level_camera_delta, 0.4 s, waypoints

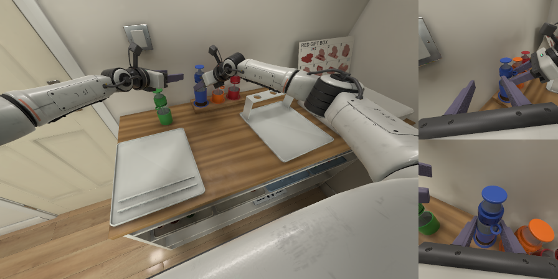R -41 354 673, -50 62 60, 78 1 63, 56. L -157 268 606, 39 32 86, 91 0 -41, 72. Base. Head -20 49. Camera 1345, 0 75 66, 100 0 0

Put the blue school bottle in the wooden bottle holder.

R499505498500500500490 L500500500 B500500500
